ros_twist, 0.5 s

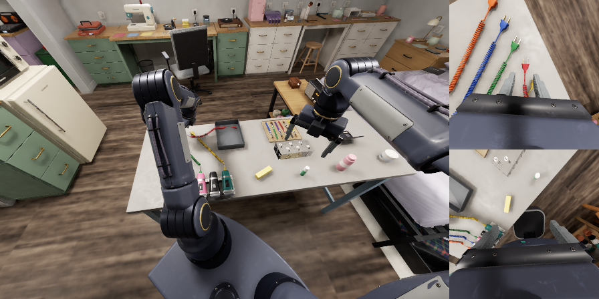R 445 31 1096, 0 0 -100, 0 -100 0, 110. L 395 602 866, -8 33 -94, 98 22 0, 38. Camera 33 47 1478, 49 37 -79, 60 -80 0

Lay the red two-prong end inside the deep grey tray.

right_twist: {linear: {x: 0.000, y: 0.000, z: 0.000}, angular: {x: 0.00, y: 0.00, z: 0.00}}
right_gripper: {position: 0.110}
left_twist: {linear: {x: 0.000, y: 0.028, z: -0.055}, angular: {x: -0.01, y: 0.00, z: 0.04}}
left_gripper: {position: 0.038}
